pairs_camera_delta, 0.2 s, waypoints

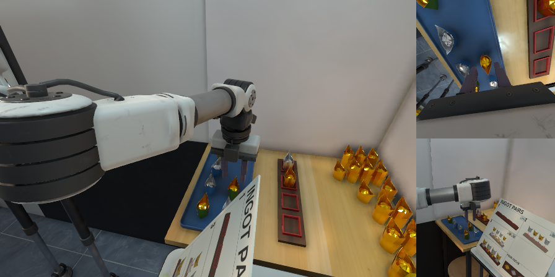R 69 97 612, 3 85 53, 94 16 -30, 38. Base. Camera 1233, -2 -85 -53

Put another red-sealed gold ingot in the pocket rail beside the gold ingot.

position x=+1 y=+17 z=+9 | base forward=+0 left=+0 turn_left=+0.0
